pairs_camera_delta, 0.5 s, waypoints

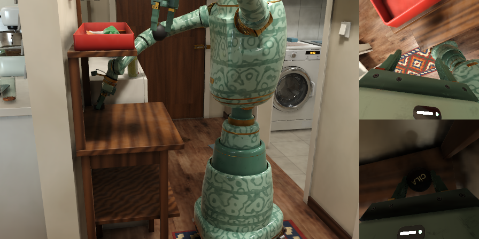R -401 -72 1867, -46 87 19, -20 -30 93, 56. L -66 -327 1349, -18 94 28, 48 -16 86, 88. Base. Camera 1324, 0 -95 -31

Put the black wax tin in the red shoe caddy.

R: position x=+188 y=-56 z=-21 rotation rx=+0.3 ry=-4.1 rz=-1.4 grip=-13 | L: position x=+0 y=-1 z=+0 rotation rx=-0.1 ry=+0.0 rz=+0.1 | base forward=+0 left=+0 turn_left=+0.0
